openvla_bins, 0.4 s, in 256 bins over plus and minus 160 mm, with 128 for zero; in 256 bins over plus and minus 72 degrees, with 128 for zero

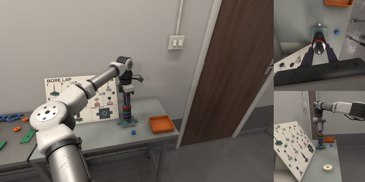R -59 62 673, 0 87 49, 45 44 -78, 37. Base. Camera 552, 0 -87 -50

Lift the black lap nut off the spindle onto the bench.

128 128 128 128 197 167 85 128 128 128
